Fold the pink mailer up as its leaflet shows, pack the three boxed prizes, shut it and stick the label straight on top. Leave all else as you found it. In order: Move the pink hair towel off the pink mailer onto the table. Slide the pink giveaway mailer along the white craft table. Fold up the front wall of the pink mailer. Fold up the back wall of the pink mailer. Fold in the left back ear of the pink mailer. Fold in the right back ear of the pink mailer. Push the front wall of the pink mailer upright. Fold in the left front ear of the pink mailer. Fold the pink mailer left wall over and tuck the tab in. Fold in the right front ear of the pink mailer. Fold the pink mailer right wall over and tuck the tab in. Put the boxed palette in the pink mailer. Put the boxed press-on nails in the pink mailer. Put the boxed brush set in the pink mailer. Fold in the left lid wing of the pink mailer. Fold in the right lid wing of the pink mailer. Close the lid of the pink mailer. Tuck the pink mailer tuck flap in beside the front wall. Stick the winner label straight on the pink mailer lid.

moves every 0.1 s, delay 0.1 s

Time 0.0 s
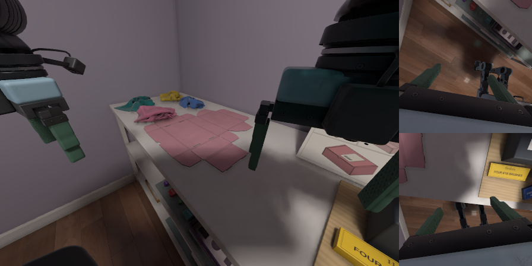C529 R533538280500600500588500452110e593507236 L433541303499600500587501452110e370501262 E529530

hold
B500501499
B500504498
B501508496
B501511493
B501515491
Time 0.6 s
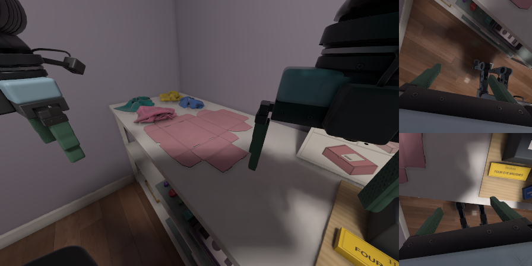C529 R533538280500600500588500452110e593507236 L433541303499600500587501452110e370501262 E529530

B501519489
B502522487
B502525485
B503527484
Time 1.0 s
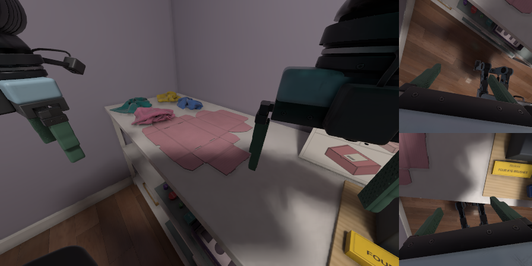C529 R533538280500600500588500452110e593507236 L433541303499600500587501452110e370501262 E529530

B503530482
B503532481
B503534480
B503535479
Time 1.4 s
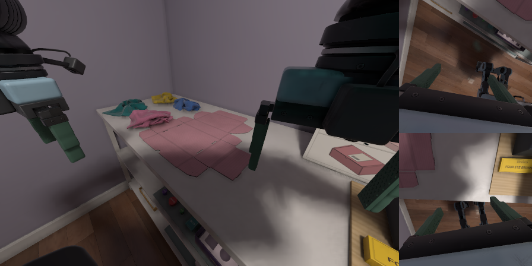C529 R533538280500600500588500452110e593507236 L433541303499600500587501452110e370501262 E529530

B503537478
B504538477
B504538477
B504537478
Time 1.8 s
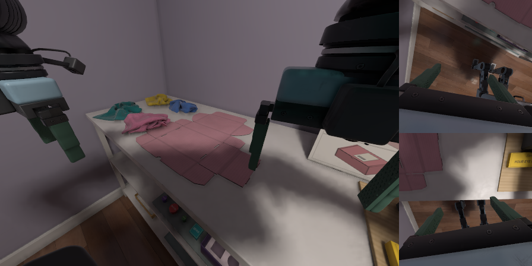C529 R533538280500600500588500452110e593507236 L433541303499600500587501452110e370501262 E529530

B503537478
B503536478
B503535479
B503534480
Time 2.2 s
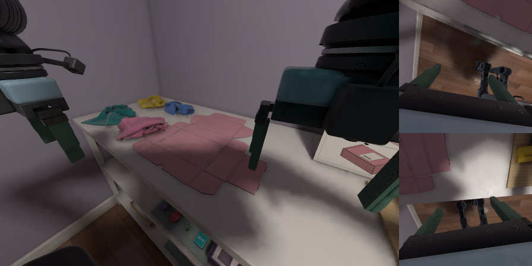C529 R533538280500600500588500452110e593507236 L433541303499600500587501452110e370501262 E529530

B503533481
B503530482
B503527484
B502524485
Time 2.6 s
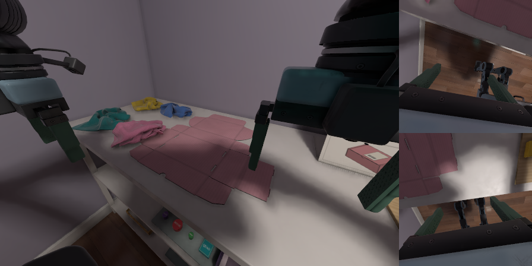C529 R533538280500600500588500452110e593507236 L433541303499600500587501452110e371501262 E529530

B501522487
B501518489
B501515491
B501511493
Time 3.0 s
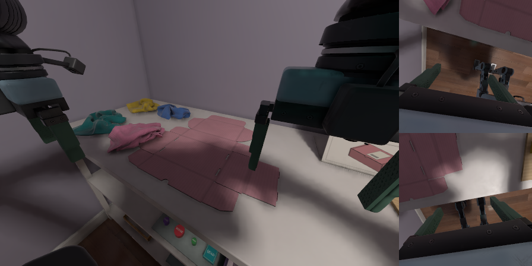C529 R533538280500600500588500452110e593507236 L433541303499600500587501452110e371501262 E529530

B501507496
B501504498
hold
hold
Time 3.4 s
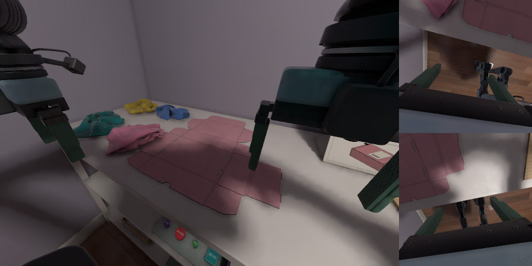C529 R533538280500600500587500452110e593507236 L433541303499600500587501452110e370501262 E529530

hold
R500499500 L500499500
R499494499e500505506 L500495499e498497502
R499486499e498506510 L499487499e497491503
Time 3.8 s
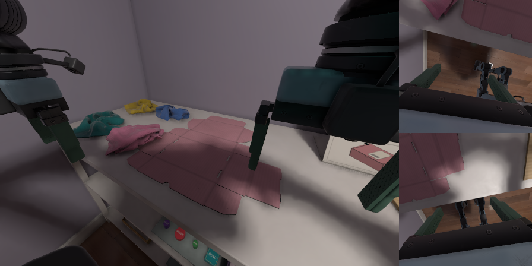C529 R533538280500600500587500452110e593507236 L433541303499600500587501452110e370501262 E529530

R500480499e496500509 L499480499e497484502
R500475499501500499500e494494507 L500475499500500500500e499480501
R500476500e494491505 L500476500e499479501
R500479500e495488502 L500479500e499479501
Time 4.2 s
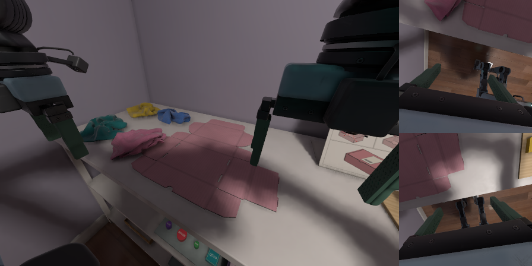C529 R534536282501600501587500452110e592514242 L434540305499600500587501451110e371503265 E529530

R500482501e497485499 L500481500e499480501
R500482501e497482498 L501481500e499481501
R500482500e498482497 L501482501e499481501
R500481500e498481497 L500481501e500481501
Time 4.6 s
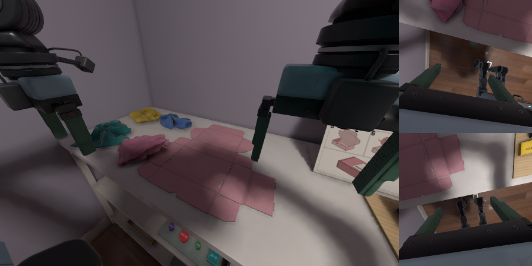C529 R536537285501600501587500452110e592517244 L435541308499600500587501451110e372503269 E529530

R501483501499500501500e499482497 L500482501e499482501
R501490501e500486498 L501489501e498485503
Le499494503
hold
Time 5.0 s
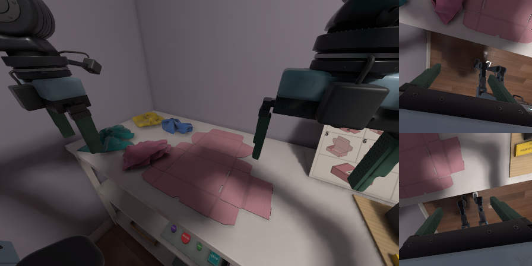C529 R537539287500600500588500452110e593519246 L437543310499600500587501451110e373505272 E529530

hold
hold
R500499500
hold
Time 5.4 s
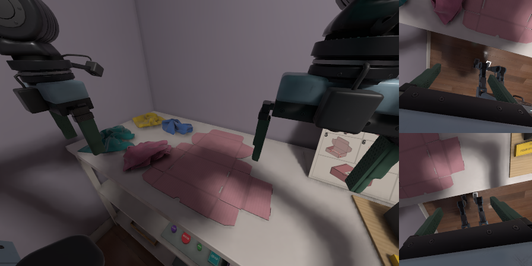C529 R537540287500600500587500452110e593519246 L437543310499600500587501451110e373505272 E529530

L499500502
L497500504500499499500
L495501506500498497500
L492501509501497496500e492510499
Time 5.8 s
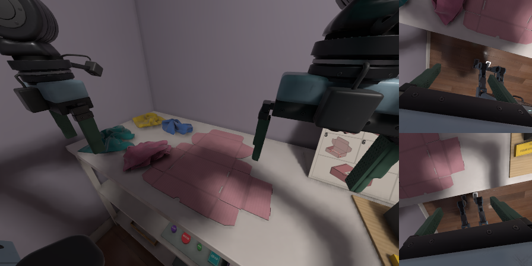C529 R537540287500600500588500452110e593519246 L436543312500600500588500452110e373505272 E529530

L490502512501496495500e491512498
L489504514501496494500e490516499
L487506517501496494500
L486507519501495494500
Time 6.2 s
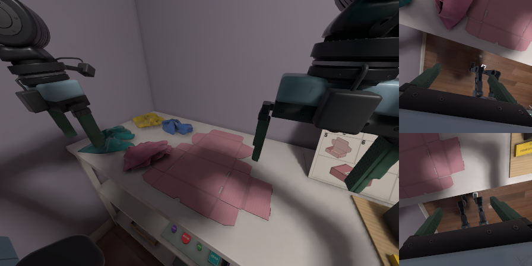C529 R537540287500600500587500452110e593519246 L432545317509600502590493457110e369512272 E529530

L485510521501495493500
L486512522501496493500
L488515524501496493500e493529508
L490518525501496493500e495532511
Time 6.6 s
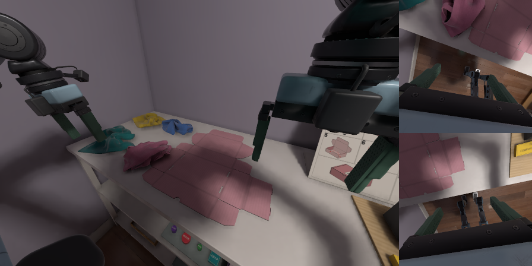C529 R537540287500600500587500452110e593519246 L426550327520598504592483463110e365523274 E529530

L493521526500497494500e498531514
L497522527500498495500e502529518
L501524528500499496500e505527520
L506524528500500498500e508526523
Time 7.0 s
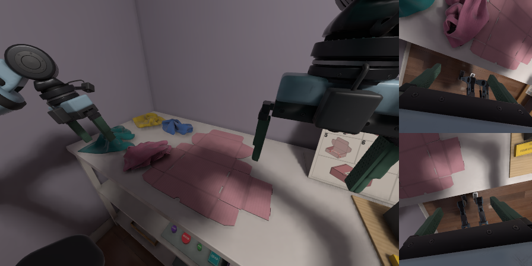C529 R537540287500600500587500452110e593519246 L423559339529596504591474467110e364537280 E529530

L510523528500501499500e512523525
L514521527501502500500e514519525
Re500500499 L516520526501503501500e516515525
L518517526502503503500e518510525
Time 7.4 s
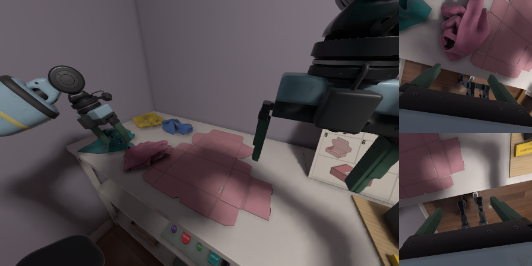C529 R537540287500600500587500452110e593519246 L428569351530595504590473465110e369547291 E529530

L520513525503503504500e519505525
L521512523503504505500e520502524
L519507522504504506500e521498523
L518503520504503507500e520495520
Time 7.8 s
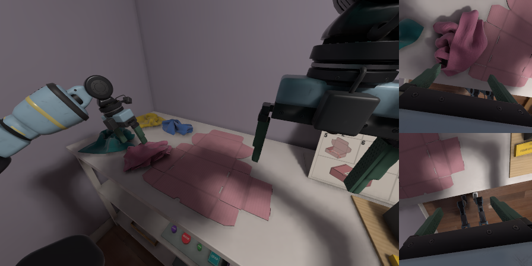C529 R537540287500600500587500452110e593519246 L437575362524597506589480459110e377550302 E529530

L516501518504503507500e519493517
L514499517505503507500e517490515
L512497516505503507500e516491512
L509496514504502507500e515492511
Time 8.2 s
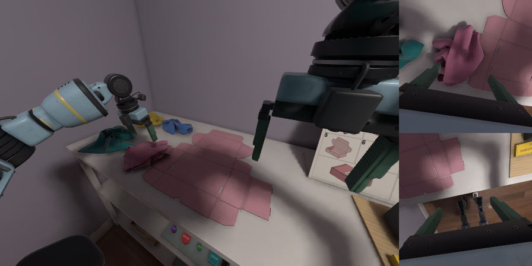C529 R537540287500600500587500452110e593519245 L444574370513598511588493454110e386546309 E529530

L508496511504502506500e512492508
L506496509504501505500e508493506
L504496507503501503500e507495505
L502497505502501502500e504497503
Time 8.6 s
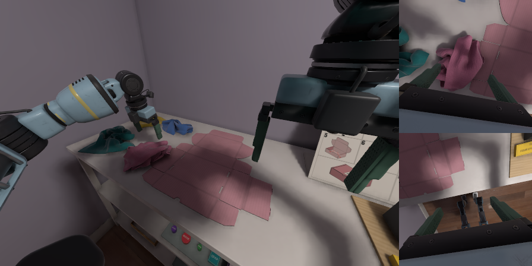C529 R538540287500600500587500452110e593519246 L447573375505598517587503452110e392543313 E529530

L501498502e502497502
Le501499501
hold
hold
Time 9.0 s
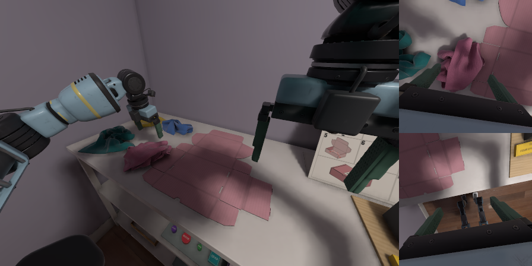C529 R537540287500600500587500452110e593519246 L447572376504598518587505451110e393542314 E529530

hold
R495508514503500504481e500498499 L502514500500500500497
R489518530506500509462e501498498 L504530500500500501495
R486526545507501511500e497502503 L504540502
R483531554508501510460e490511512 L504542503
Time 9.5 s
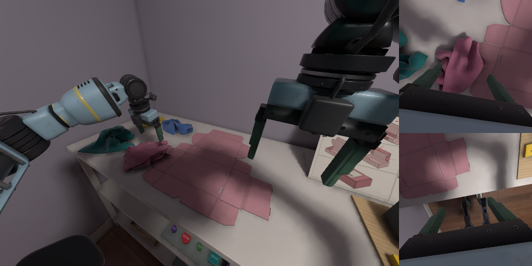C529 R536542292496600503587505452099e593519245 L448576376504598518587505451105e393545314 E529530

R481534558508500510500e485520518 L503539504
R481535559508500511470e482527521 L502535504
R481534558508501511500 L501529504
R481535557508501510475 L501522504500500500490
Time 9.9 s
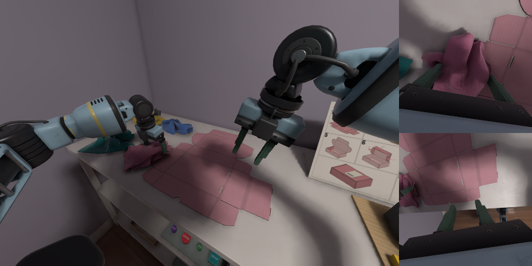C529 R527558318478596514584526453037e587526252 L450595377503598518587506451105e393549314 E529530

R482542552509501510500 L500513502500500500490
R483549544509501511482 L500505500500500500490
R487559532508500511500 L500503500500500500490
R489563521507500509500 L500503500500500500490
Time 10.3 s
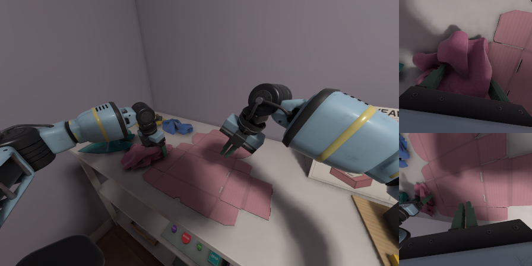C529 R519576340463589525578545456000e578541260 L450601378504598518587506451087e393551315 E529530

R492556513504501506500 L500503500499500500490
R493544508 L500503500499500500490
R496529504501500500500 L500503499500500500490
R499518501 L500503499500500500490
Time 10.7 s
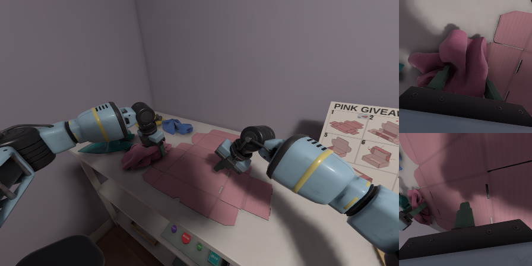C529 R515599346455584531573554458000e576557261 L450601379504598518587506451068e393551315 E529530

R501508500 L500503499499500500490
L501504500499500500490
L501504500499500500490
L501503499499500500490
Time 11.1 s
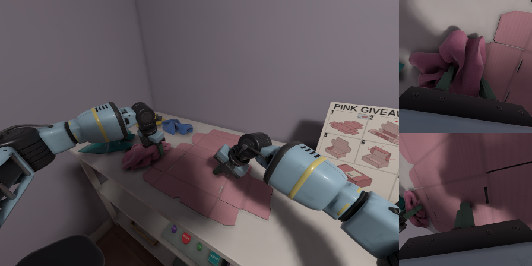C529 R515603347455583532573555459000e576559261 L450601379504598519587506451049e393551315 E529530

L501503499499500500490
L501504499499500500490
L501504500499500499490
L501504500499500499490
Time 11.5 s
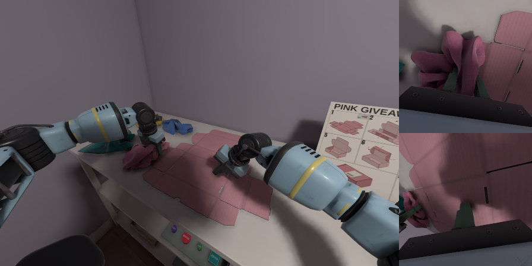C529 R514603347455583532573555459000e576559261 L450601379503598519587507452031e393551315 E529530

L501503499499500500490
L501504499499501500490e501497501
L501504500499501500490
L501504500499500499490
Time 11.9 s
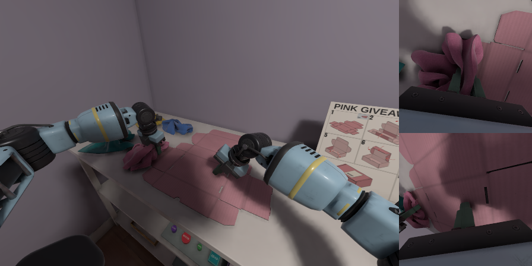C529 R514603347455583532573555459000e576559261 L450601379503598519587506451020e393550315 E529530

L501504500499500499491
L501504500499500500492
L501504499499499500492
L501505499499499500492
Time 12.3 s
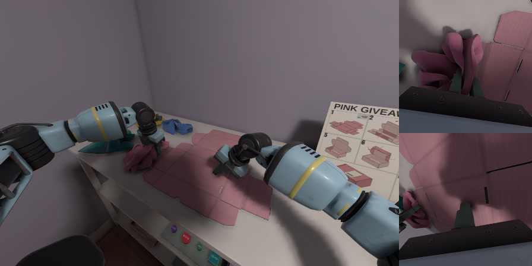C529 R515603347455583532573555459000e576559261 L450601379503598518587506451016e393550315 E529530

hold
L501504500
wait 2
R501507500 L501496500
R502509500 L501488500
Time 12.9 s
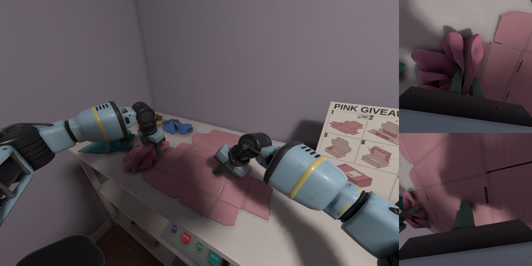C529 R514603347455583532573555459000e576559261 L450601379503598518587506452015e393550315 E529530

R510510497 L501484500
R519509493 L500485501
R532510487 L501492501
R542510484 L501497501500500500500
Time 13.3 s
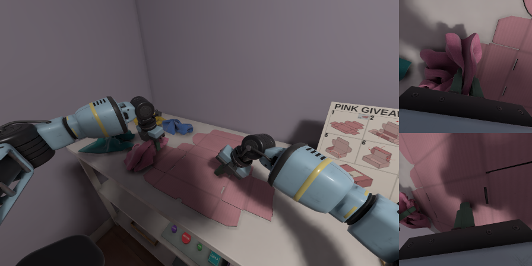C529 R517603345454583532573556460000e579560259 L450595378503598518587506451015e394549315 E529530

R546511483
R545511482
R545511482
R545511482
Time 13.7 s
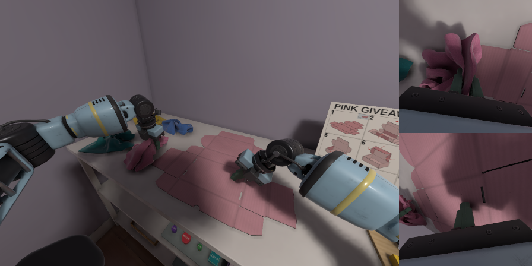C529 R533603339454582533572557460000e594561251 L450594378504598518587506451015e394549315 E529530

R545511482
R544510482
R537510485
R528511489
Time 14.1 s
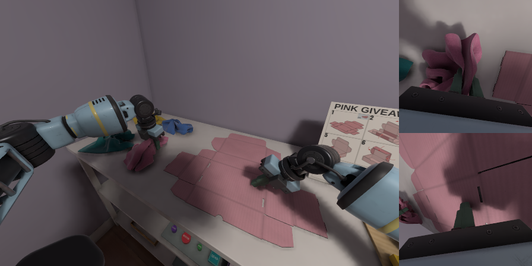C529 R551603332454582533572556460000e605562242 L450594378504598518587506451015e394549315 E529530

R517510493
R509510496
hold
hold
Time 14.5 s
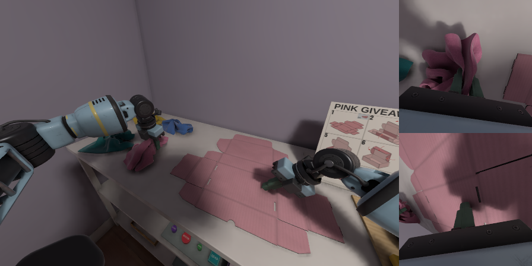C529 R557603329454583533573556460000e609562239 L450594378503598518587506451015e394549315 E529530

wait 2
L501501500
L501502500
L499507502
L496512503
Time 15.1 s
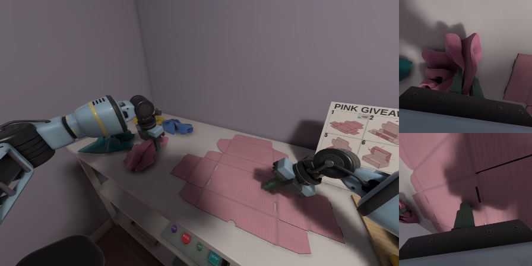C529 R557603329454583533573556460000e609562239 L450595378504598518587506451015e394549315 E529530

L495515503
L496514503500500500540
L498508502500500500540
L499503501500500500538
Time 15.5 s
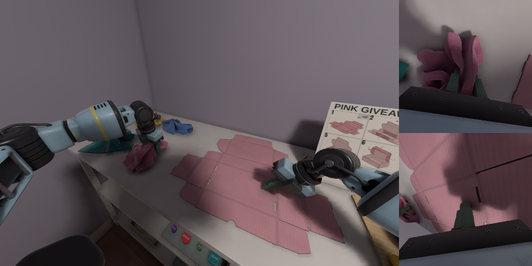C529 R557603329454583533573556460000e609562239 L448600379504598518587506451032e393550314 E529530

L500501500
hold
hold
hold
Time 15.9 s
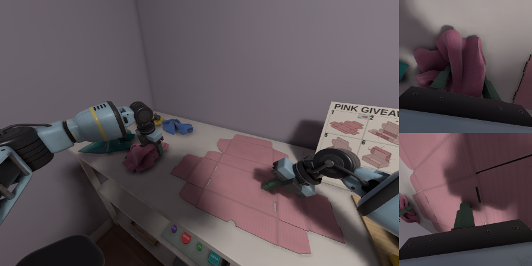C529 R557603329454583533573556460000e609562239 L448601379504598518587506451063e393551314 E529530

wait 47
L501501501
hold
L502501501
hold
hold
hold
R502499500e499493503 L500481497
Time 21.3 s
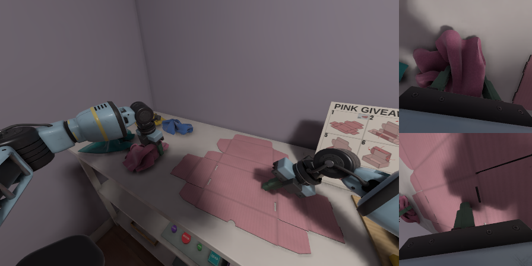C529 R557603329454583533573556460000e609562239 L448601380504598518587506451063e393551314 E529530

R497491503 L500461492
R481488514 L504451483
R466492525 L510453472499502500494e496484497
R462501528 L519471460498511502500
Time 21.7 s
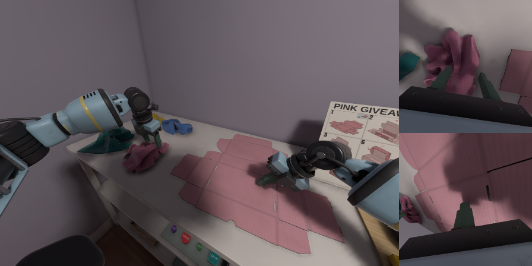C529 R554600332455584531573554459000e605559242 L448587375504598518587506451063e391547313 E529530

R468508525 L529490450498521504489
R483514514 L534500446497526505500
R495515504 L535502445497527505488
R501511500 L535504444497528504500e512495508
